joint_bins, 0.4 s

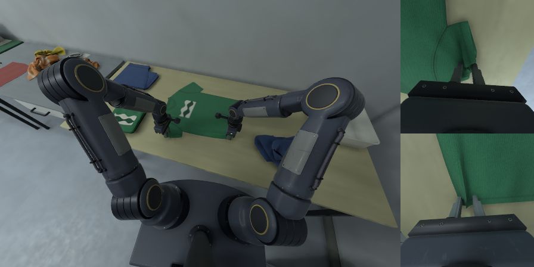R joints -4 48 13 100 -43 45 -35, 467 -102 14, 1 0 -100, 99 -15 1, 25. L joints 9 35 0 110 -35 37 -80, 430 265 15, 0 0 -100, -99 16 0, 22. Torso joints 447. Base. Head 8 58. Camera 41 10 687, 52 7 -85, 14 -99 0

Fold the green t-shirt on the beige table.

128 128 128 128 128 128 128 58 128 128 128 128 128 128 127 59 128 128 128 128 128 128
